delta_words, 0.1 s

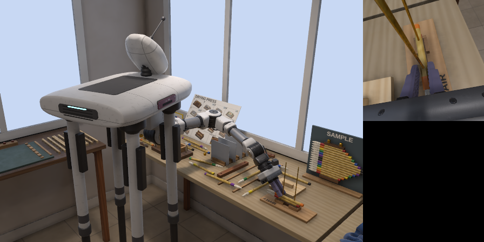R 451 826 1344, 47 71 -52, -75 0 -66, 17. Base. Camera 1665, 0 33 94, 100 1 0

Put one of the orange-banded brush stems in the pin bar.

R right 0 tipaway 0 open 12
